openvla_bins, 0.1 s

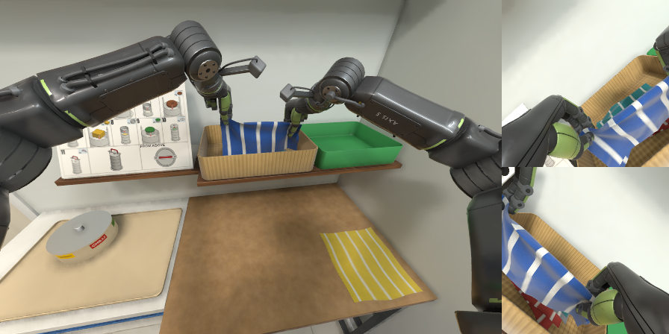R 123 -114 539, -7 66 75, -26 -73 63, 0, tips 15 38 125, 24 49 125, 5 48 126, -10 43 56, -22 42 51. L -75 -136 490, 0 66 75, 0 75 -66, 0, tips 17 -44 122, 24 -57 125, 5 -52 124, -10 -43 56, -22 -42 51. Base. Head -9 34. Camera 1449, 0 -82 -57

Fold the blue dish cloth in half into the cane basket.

128 129 129 126 128 127 0 128 128 128 128 128 128 128 128 128 128 128 128 128 128 128 128 129 129 128 128 128 1 128 128 128 128 128 128 128 128 128 128 128 128 128 128 128 128 128 128 128 128
